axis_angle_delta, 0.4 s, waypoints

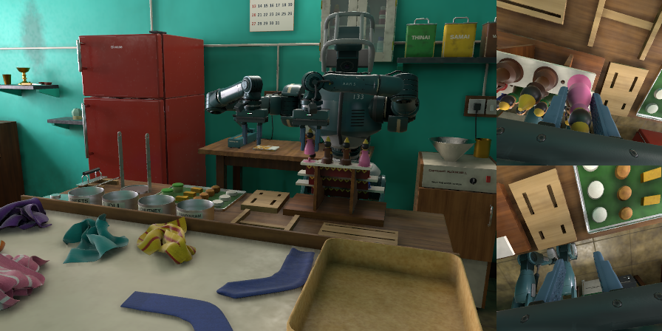R 344 -293 212, 0 0 -100, -1 -100 0, 42. L 477 -47 229, 0 0 -100, 1 -100 0, 34. Base. Camera 1822 228 475, -92 -33 -22, -34 94 1

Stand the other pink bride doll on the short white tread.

right position: 0.0 0.0 0.0
left position: 0.0 0.0 -0.9; rotation: -0.75 -0.61 0.26 0.1; gripper: 0.0
base: 0.0 0.0 0.0
